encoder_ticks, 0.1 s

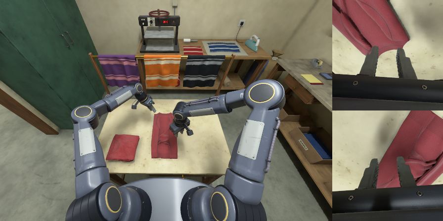R joints 5 51 31 107 -60 54 32, 433 -78 922, 1 -3 -100, -56 83 -3, 30. L joints 23 77 57 58 -57 68 -15, 633 97 911, 1 -40 -92, 65 70 -30, 30. Torso joints 590. Base. Head 0 50. Camera 51 0 1600, 64 0 -77, 0 -100 0
2107,2624,2405,3261,1362,2662,2407,30,2304,2926,2700,2709,1394,2827,1880,30,590,0,0,2048,2048,2616

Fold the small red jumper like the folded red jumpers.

2153,2634,2428,3228,1360,2649,2274,31,2285,2923,2688,2690,1376,2853,1811,33,590,0,0,2048,2049,2616
